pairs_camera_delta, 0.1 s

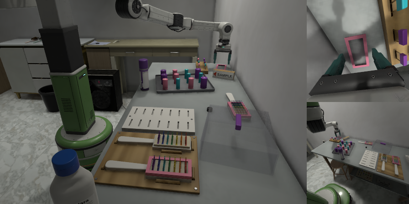R 477 -280 1453, 3 90 44, -94 -13 32, 82. Base. Camera 1314, -3 -89 -45

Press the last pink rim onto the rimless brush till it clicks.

position x=+1 y=+2 z=+3 rotation rx=+0.3 ry=+0.1 rz=-0.3 | base forward=+0 left=+0 turn_left=+0.0
